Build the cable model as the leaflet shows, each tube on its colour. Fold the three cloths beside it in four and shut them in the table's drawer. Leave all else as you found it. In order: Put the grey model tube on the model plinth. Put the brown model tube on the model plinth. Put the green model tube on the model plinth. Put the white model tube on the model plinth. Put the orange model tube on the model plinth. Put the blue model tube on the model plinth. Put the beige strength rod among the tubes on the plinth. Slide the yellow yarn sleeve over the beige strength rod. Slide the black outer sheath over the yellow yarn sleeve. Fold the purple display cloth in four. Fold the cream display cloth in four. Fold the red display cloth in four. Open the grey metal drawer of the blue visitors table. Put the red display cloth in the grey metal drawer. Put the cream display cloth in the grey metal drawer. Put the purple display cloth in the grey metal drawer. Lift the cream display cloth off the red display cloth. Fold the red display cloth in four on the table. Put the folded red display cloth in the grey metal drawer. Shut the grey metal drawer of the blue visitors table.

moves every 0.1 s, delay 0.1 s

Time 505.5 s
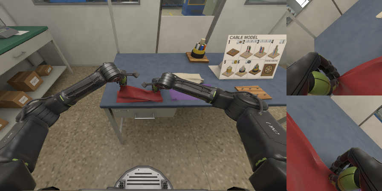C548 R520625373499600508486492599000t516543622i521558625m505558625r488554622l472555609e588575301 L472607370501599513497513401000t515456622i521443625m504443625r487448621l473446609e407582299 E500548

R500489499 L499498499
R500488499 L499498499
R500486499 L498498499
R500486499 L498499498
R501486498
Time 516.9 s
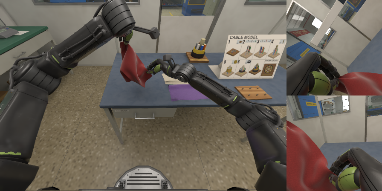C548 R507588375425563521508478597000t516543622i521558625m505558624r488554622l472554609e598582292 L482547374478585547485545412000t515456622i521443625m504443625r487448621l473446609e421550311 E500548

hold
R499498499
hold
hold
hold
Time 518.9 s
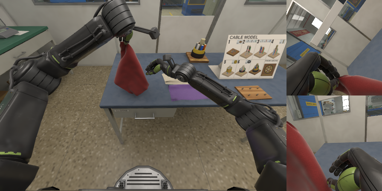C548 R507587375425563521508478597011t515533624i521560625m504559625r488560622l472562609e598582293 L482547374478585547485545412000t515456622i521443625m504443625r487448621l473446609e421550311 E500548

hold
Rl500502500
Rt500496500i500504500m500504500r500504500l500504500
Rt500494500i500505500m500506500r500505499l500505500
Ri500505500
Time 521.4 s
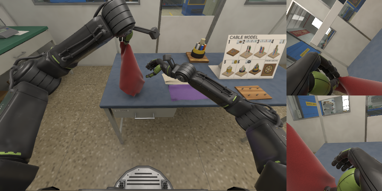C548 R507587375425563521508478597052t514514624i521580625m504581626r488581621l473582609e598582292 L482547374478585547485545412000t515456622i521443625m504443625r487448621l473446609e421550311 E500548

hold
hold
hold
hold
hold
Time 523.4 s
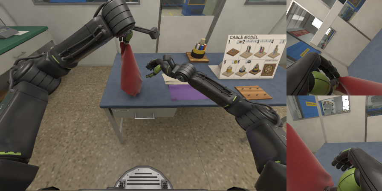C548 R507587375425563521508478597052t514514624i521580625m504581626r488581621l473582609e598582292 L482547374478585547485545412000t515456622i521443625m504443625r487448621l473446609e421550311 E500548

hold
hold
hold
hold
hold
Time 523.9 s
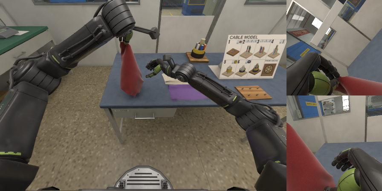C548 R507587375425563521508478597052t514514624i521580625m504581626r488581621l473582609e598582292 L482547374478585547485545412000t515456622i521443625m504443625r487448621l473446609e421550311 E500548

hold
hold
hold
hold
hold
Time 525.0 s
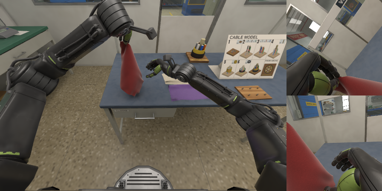C548 R508588375425563521508478597052t515514624i521580625m504581626r488581621l473583609e598582292 L482547375482585549477544414000t515456622i521443625m504443625r487448621l473446609e418551310 E500548

R502499499 L499496498500512499500
R503499499 L498496499501513500500
R503499498t500499500r500501500 L498496499501513500500
R503498498 L499496499500513500500
R503498499 L498496499500513499500
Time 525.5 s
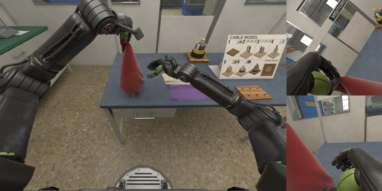C548 R510588375425563521508478597053t515513624i521581625m504581626r488581621l473583609e599582291 L482545374494585552458545421000t515456622i521443625m504443625r487448621l473446609e412553308 E500548

R503498499 L498496499500513499500
R503499499i500501500m500501500l500501500 L498496499500513500500
R502499498 L498496499500513500500
R503499498 L499496499500513499500
R503499499 L499496499500513499500
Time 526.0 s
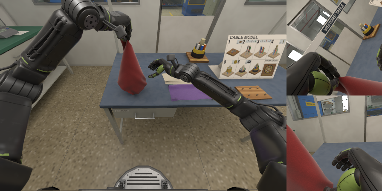C548 R511587375425563521508478597054t515512624i521581625m504582626r488582621l472584609e600581291 L482543375507585552440545434000t515456622i521443625m504444625r487448621l473446609e406555305 E500548

R503499499t500499500r500501500 L498496499500513500500
R503499499 L498497499500513500500
R503499499 L499496499500513500500
R503499499 L499496500500513500500
R503498498i500501500m500501500l500501500 L499496500500513499500
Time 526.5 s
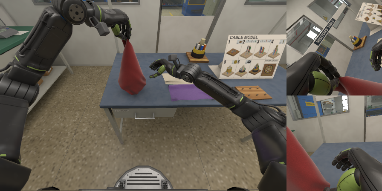C548 R513587375425563521508478597055t515512624i521582625m504582626r488582621l472584609e602581290 L482542375519585549426545450000t515455622i521443625m504444625r487448621l473446609e405556304 E500548

R503498498 L499496499500513499500e500500500
R503499499 L499496499500513500500
R503499499 L499496499500513500500
R503499499t500499500r500501500 L499496499500513500500
R503498499 L499497500500512500500
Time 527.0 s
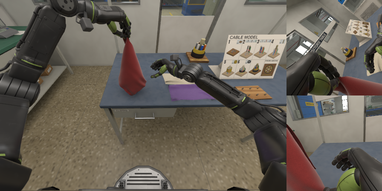C548 R515587375425563521508478597056t515512624i521582625m504582626r488583621l472585609e603580289 L481540375530585542416545470000t515455622i521443625m504444625r487448621l473446609e406556305 E500548

R502498499 L499496500500510500500
R502499498 L500497499500508500500
R502499498 L500497498500507500500
L499498499500505500500
L499498499500504500500
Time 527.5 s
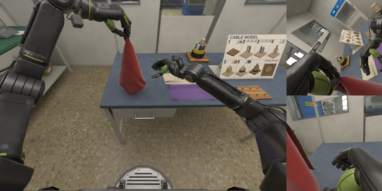C548 R516587374425563521508478597057t515511624i521582625m504582626r488583621l472585609e603580288 L481539375536585538412545483000t515455622i521443625m504444625r487448621l473446609e409555306 E500548

L500499499
R500499499
hold
hold
hold
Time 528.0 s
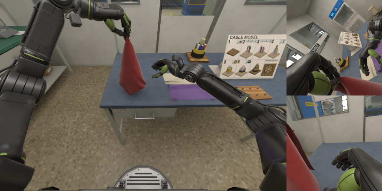C548 R516587375425563521508478597057t515511624i521582625m504582626r488583621l472585609e604580288 L481539375537585537412545484000t515455622i521443625m504444625r487448621l473446609e410555307 E500548

hold
R500499499499501501500 L500499499500502500500
R500498498499502502500t500501500r500499500 L499499499500504500500
R500498497499504503500 L499498499500506500500
R501498497499506504500t500502500i500499500m500499500l500499500 L499498499500508500500
R501498497499507504500t500501500 L500498499500511500500
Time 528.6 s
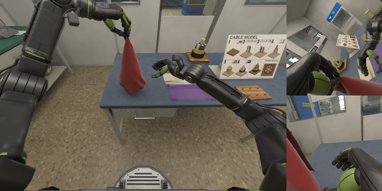C548 R516587374424560524515480597056t515512624i521582625m504582626r488583621l472585609e603582287 L481539375540585533411545492000t515455622i521443625m504444625r487448621l473446609e412554308 E500548

R501498497499508505500r500499500l500498500 L500498499500513500500
R501497497499509506500t500505500i500497500m501498500 L499498500500513500500
R501497496498509506500t500501500i500499500m500499500r500498500l500498500e496510497 L499498500500513500500
R500498496498509506500t500505500i500497500m500498500e495509498 L499498499500514500500
R500498496499509505500t499500500i500499500m500499500r500498500 L499498499500514500500
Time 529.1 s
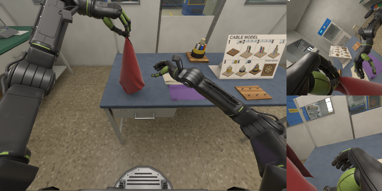C548 R517586373423553535532485594051t515515624i521580625m504580626r488581621l472582609e601588285 L481539375547585522412545514000t516455622i521442625m504444625r487448621l473446609e421549311 E500548

R500498496499509505500t499500500m500498500l500499500 L499498500500513500500
R501497496498509506500t500501500r500498500 L499498500500513500500
R501498497498508505500t501500500i500499500 L500498499500511500500
R500498497499507504500i500499500l500499500 L500498497501507501500e540455496
R500498497499506503500m500499500 L499499495501503501500e529467495
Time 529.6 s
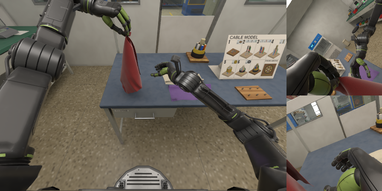C548 R517585372424547545547491588048t515516624i521578625m504579626r488579621l472581609e598594284 L481539375551585512417545533000t516455622i521442625m504444625r487448621l473446609e438531311 E500548

R500498497499505503500 L499499495500501500500e511488497
R499498498499503502500 L499501496e501500502
R499498499500502501500 L498500497500500501500
R499500499500502501500
hold
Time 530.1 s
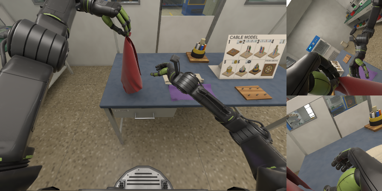C548 R517585372426545550553494585048t515516624i521578625m504578626r488579621l472581609e596596284 L481538374551585511417545534000t516455622i521442625m504444624r487448621l473446609e442526310 E500548

L500500497500500500500
hold
hold
hold
L499499497
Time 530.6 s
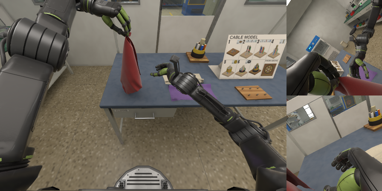C548 R517585372426545550553494585048t515516624i521578625m504578626r488579621l472581609e595597284 L481538374551585511417545534000t516455622i521442625m504444624r487448621l473446609e442526310 E500548

hold
L499499497
hold
L499499497
hold
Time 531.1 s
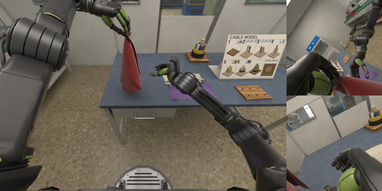C548 R517585372426545550553494585048t515516624i521578625m504578626r488579621l472581609e595597284 L481538374551585511417545534000t516455622i521442625m504444624r487448621l473446609e442526310 E500548

hold
hold
hold
hold
hold
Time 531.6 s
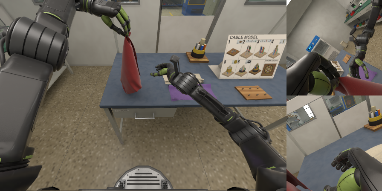C548 R517585372426545550553494585048t515516624i521578625m504578626r488579621l472581609e595597284 L481538374551585511417545534000t516455622i521442625m504444624r487448621l473446609e442526310 E500548

hold
hold
hold
hold
hold
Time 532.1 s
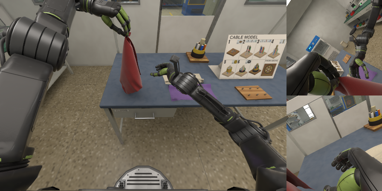C548 R517585372426545550553494585048t515516624i521578625m504578626r488579621l472581609e595597284 L481538374551585511417545534000t516455622i521442625m504444624r487448621l473446609e442526310 E500548

hold
hold
hold
hold
hold
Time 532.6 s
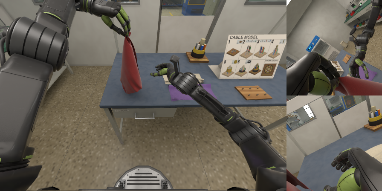C548 R517585372426545550553494585048t515516624i521578625m504578626r488579621l472581609e595597284 L481538374551585511417545534000t516455622i521442625m504444624r487448621l473446609e442526310 E500548

hold
hold
hold
hold
hold
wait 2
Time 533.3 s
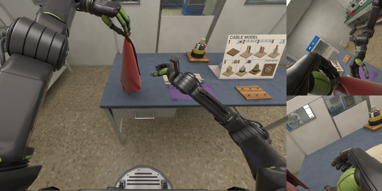C548 R517585372426545550553494585048t515516624i521578625m504578626r488579621l472581609e595597284 L481538374551585511417545534000t516455622i521442625m504444624r487448621l473446609e442526310 E500548

hold
Rt500501500i500499500l500499500
R498499500500499500500
R495499501500499501500m500499500r500499500
R492499502500499501500t500505500i500498500m500498500
R490500502501499501500t500501500i500499500m500499500r500498500l500498500
R487500503501498502500t500505500i500497500m500498500
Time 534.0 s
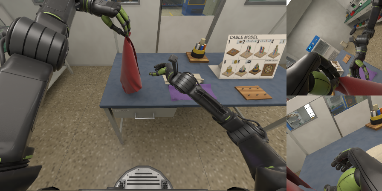C548 R514585373424544549552495585043t516519624i521576625m504576626r488578621l472579609e593597286 L481538374551585511417545534000t516455622i521442625m504444624r487448621l473446609e442526310 E500548

R485501504500497502500t499500500i501500500m500499500r500497500l500498500
R484501504500497502500t500504500i500498500m500498500
R484501504501498502500t499500500i500499500m500499500l500498500
R486500504501498502500m500499500
R488500503501498502500t499500500r500499500e492499505
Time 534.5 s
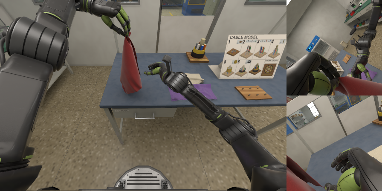C548 R506586376420540545548496588039t515521625i521574625m504575626r488575621l472577609e587599288 L481538374551585511417545534000t516455622i521442625m504444624r487448621l473446609e442526310 E500548

R490500503i500499500m500499500
R492500502500499501500t500501500
R493499501500499501500t501500500i500499500m500499500
R496499501500499501500
R498499500
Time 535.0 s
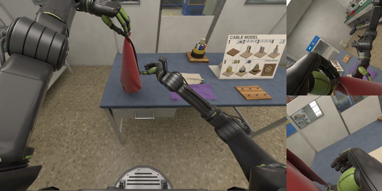C548 R502586378419538544546497589038t515521625i521573625m504573625r488574621l472576609e585599290 L481538374551585511417545534000t516455622i521442625m504444624r487448621l473446609e442526310 E500548

hold
hold
R498499499r500499500l500499500
R497500500t500501500
R495501501i500499500m500499500
R493501502i500499500r500498500l501498500
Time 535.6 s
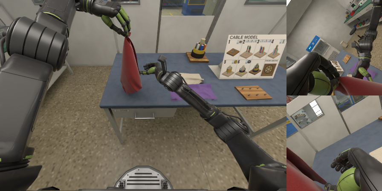C548 R501587378418538543546497589038t515521625i521573625m504573625r488573621l472575609e584599290 L481538374551585511417545534000t516455622i521442625m504444625r487448621l473446609e442526310 E500548

R491502503t500505499i500497500m500498500
R490503504501501500500t500502500m500498500r500498500l500498500
R489503504t500506499
R490503504t500499500i500501500r500498500l500498500
R489502503t500504499i500497499m500498499
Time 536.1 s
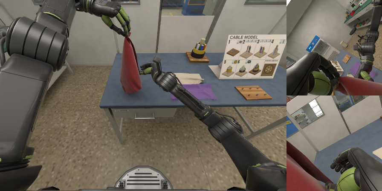C548 R496589380419538544546496589030t515525624i521570625m504571625r488571621l472573609e578600292 L481538374551585511417545534000t516455622i521442625m504444624r487448621l473446609e442526310 E500548

R490503503t499498500i500501500m500499500l500498500
R491502503t500504500i500497500m500498500r500495500l500495500
R492502503t500499501i500499501r500499500l500499500
R493501502t500505500i500498500r500496500l500497500
R495501502t500499500i500501500r500500501l501500500e496498503
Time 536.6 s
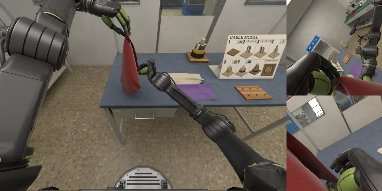C548 R491590382419538544546496589027t515527624i521569625m504569625r488567621l472569609e574601293 L481538374551585511417545534000t516455622i521442625m504444625r487448621l473446609e442526310 E500548

R496500501i500499500m500499500r500501500l500501500e497498503
R497500500e497499501
Ri500499500e498500501
hold
hold
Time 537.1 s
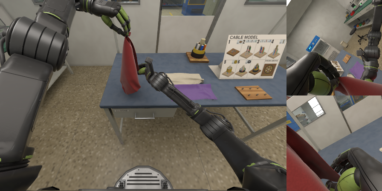C548 R489591383419538544546496588027t515526624i521568625m504568625r488568621l472570609e572601294 L481538374551585511417545534000t516455622i521442625m504444625r487448621l473446609e442526310 E500548

hold
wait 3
R501499500
hold
hold
hold
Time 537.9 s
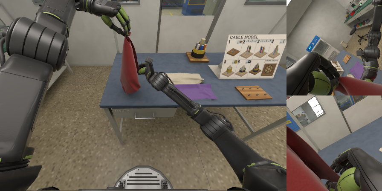C548 R490591384419538544546496588027t515526624i521568625m504568625r488568621l472570609e572600294 L481538374551585511417545534000t516455622i521442625m504444624r487448621l473446609e442526310 E500548

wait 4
Rt500502500i500497500m500497500r500497500l500497500
Rt500503500i500498500m500499500
Rt500501500i500498500m500498500r500499500
Rt500504499i500497499r500495500l500494500
Rt500501500i500498500m500498500r500499500l500498500
R499499499t500502500i500499500m500499500r500495500l500496500
